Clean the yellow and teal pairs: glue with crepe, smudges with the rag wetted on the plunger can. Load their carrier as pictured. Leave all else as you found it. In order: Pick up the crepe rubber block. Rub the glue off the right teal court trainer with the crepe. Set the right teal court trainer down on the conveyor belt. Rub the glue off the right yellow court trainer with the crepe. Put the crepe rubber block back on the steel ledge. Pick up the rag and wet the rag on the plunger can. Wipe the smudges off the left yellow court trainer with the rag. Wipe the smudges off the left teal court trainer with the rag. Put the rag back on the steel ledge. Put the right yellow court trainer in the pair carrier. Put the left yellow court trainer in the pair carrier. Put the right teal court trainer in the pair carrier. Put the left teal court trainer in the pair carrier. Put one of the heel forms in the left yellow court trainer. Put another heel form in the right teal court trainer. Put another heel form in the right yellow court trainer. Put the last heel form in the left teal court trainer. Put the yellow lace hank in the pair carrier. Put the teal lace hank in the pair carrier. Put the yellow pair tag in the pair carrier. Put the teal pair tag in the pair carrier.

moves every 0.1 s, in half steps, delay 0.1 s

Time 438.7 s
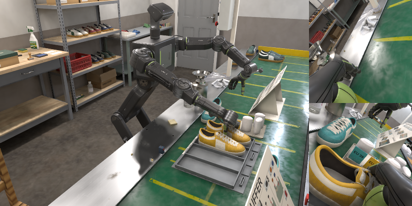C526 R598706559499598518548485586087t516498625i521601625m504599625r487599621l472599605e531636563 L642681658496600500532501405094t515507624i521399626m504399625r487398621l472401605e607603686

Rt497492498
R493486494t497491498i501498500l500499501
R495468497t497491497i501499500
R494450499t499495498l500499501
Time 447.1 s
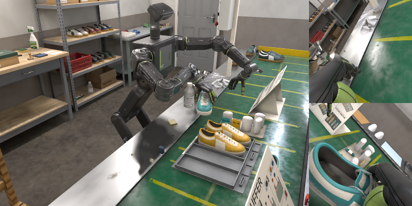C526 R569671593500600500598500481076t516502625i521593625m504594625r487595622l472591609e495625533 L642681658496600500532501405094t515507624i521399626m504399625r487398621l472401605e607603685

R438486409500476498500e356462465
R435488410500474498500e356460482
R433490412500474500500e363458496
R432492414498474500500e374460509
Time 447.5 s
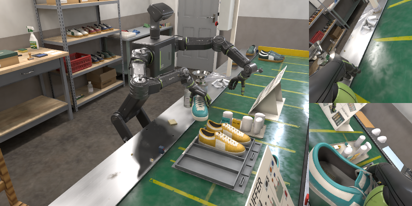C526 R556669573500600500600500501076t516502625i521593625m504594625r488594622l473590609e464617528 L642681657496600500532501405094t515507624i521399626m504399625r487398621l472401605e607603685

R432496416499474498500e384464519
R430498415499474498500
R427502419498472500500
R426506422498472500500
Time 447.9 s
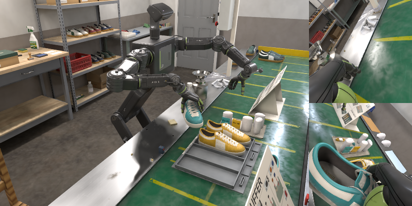C526 R541669554501600500598499520076t516502625i521593625m504594625r488594622l473590609e441610534 L641681657496600500532501405094t515507624i521399626m504399625r487398621l472401605e607603685

R424508424498472500500
R421512425498472501500
R421514427498472501500
R420516429500472500500
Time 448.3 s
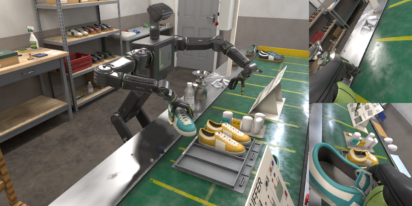C526 R524672537501600500592499540076t516502625i521593625m504594625r488594622l473590609e430606539 L641681657496600500532501405094t515507624i521399626m504399625r487398621l472401605e607603685

R420516431500470500500t497547491l501500500
R419516433498470500500
R419516433498472501500
R421516436498474501500
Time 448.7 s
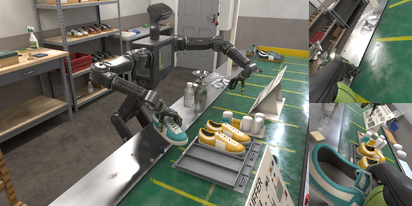C526 R507676522501600501581499558076t514502625i521593625m504594625r488595621l474591608e427605541 L641681657496600500532501405094t515507624i521399626m504399625r487398621l472401605e607603685

R437512448498478501500
R454508462498482501500
R476504482
R492498498500496500500
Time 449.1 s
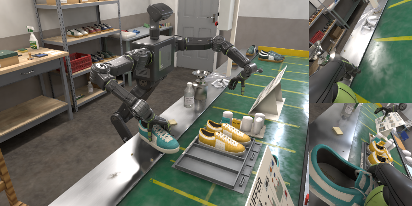C526 R494679511501600501572499570076t514502624i521592625m504594625r488595621l474592608e429605540 L641681657496600500532501405094t515507624i521399626m504399625r487398621l472401605e607603685

Rt501547492r500493501l499498501
hold
R500496502
hold
B503498504
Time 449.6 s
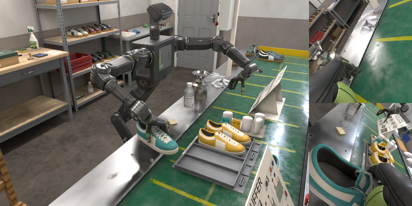C526 R494679511501600501571499570076t514502625i521592625m504594625r487595622l473592608e429606540 L641681657496600500532501405094t515507624i521399626m504399625r487398621l472401605e607603685

B513494514
B526488528
Rt502547492r500494500 B538482540
B546479549
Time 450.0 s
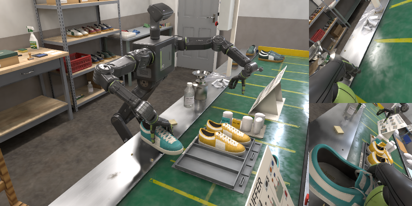C526 R506678506501600500567499574076t514502625i521593625m504594625r487595622l473591608e444606526 L645681660497600499537500407094t515507624i521399626m504399625r487398621l472401605e610603684

B550478552
R501496502 B548478551
B541481544
R494490509498500500500 B531486534
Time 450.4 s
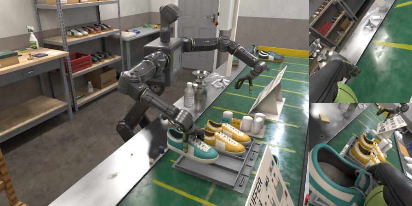C526 R544680490500600501555499584076t515502625i521593625m504594625r487595622l473591608e477606503 L658682663496600499551502414094t515507624i521399626m504399625r487398621l472401605e618603684

B518492519
hold
hold
hold
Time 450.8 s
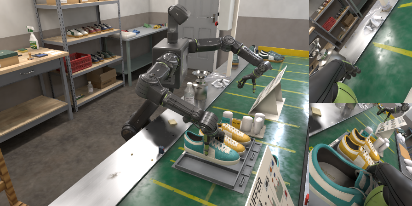C526 R556679487500600501551499586076t515502625i521593625m504594625r487595622l473591608e484605499 L661681666496600499555501417094t515507624i521399626m504399625r487398621l472401605e620602685

hold
hold
hold
Rt502547492r500493501l501498501
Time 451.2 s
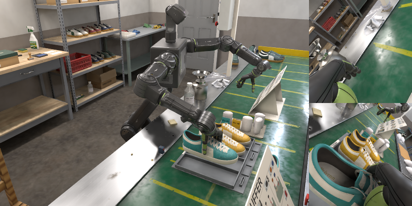C526 R555679487500600501551499586076t515502625i521593625m504594625r487595622l473591608e485606498 L661681666496600499555501417094t515507624i521399626m504399625r487398621l472401605e620603684

hold
hold
hold
R492520506501498502500r500494500l500499500
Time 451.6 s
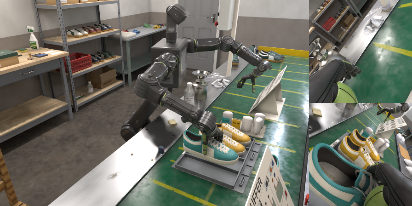C526 R555679487500600501551499586076t515502625i521593625m504594625r487595622l473591609e485606499 L661681666496600499555501417094t515507624i521399626m504399625r487398621l472401605e620603684

R485546511503496503500
R487570509503498503500l500501500
R495580505
R499574504
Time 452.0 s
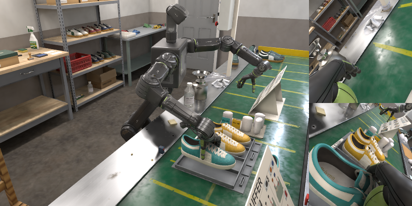C526 R553691489498600503550498587076t515502625i521593625m504594625r487595622l473592608e489608497 L661681666496600499555501416094t515507624i521399626m504399625r487398621l472401605e620603684

R500556502l499497501
R498538501
R498522501
R498508501r500493501l501500500
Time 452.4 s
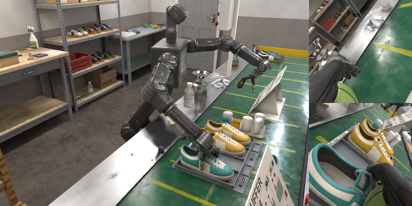C526 R553703489498600503550498587076t515502625i521593625m504594625r487595622l473591609e494612496 L661681666496600499555501416094t515507624i521399626m504399625r487398621l472401605e620603684

R500500502
hold
Rr500494500l500497501
R500498502t501536496i499481500m500489499r500495500l500498501
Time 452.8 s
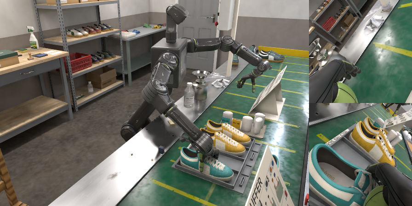C526 R553704489499600503550498587076t516502625i521593625m504594625r487595622l473592608e494612496 L661681666496600499555501417094t515507624i521399626m504399625r487398621l472401605e620603684

Rt500512501i500494501m500496500r500498500l500499500
Rt500499500i500501500m500501500r500501500l500502499
R498496501t499497500i500503500m500503500r500504500
Rt499496500i500505500m500505500r500506500l500506498
Rt499492499i500507500m500509500r500507500l499511495
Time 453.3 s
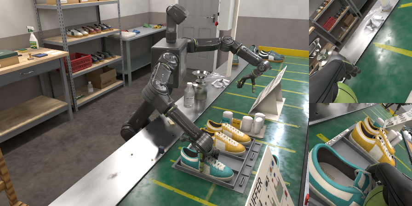C526 R553704489499600503549498587082t516499625i521596625m504596625r487597622l474591608e494612496 L661681666496600499555501417094t515507624i521399626m504399625r487398621l472401605e620603684

Rt500494500m500504500r500503500l499511495
Rt500497500i500502500l499506497
Rl499502499
hold
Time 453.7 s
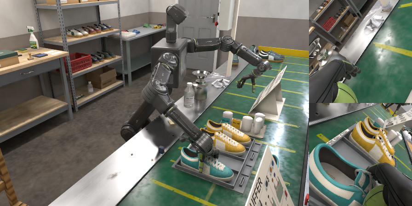C526 R553704489499600503550498587095t515492624i521602625m504602625r487602622l473601604e494612496 L661681666496600499555501416094t515507624i521399626m504399625r487398621l472401605e620603684

R500496502
hold
R500496502
hold
R499490504
R499468504
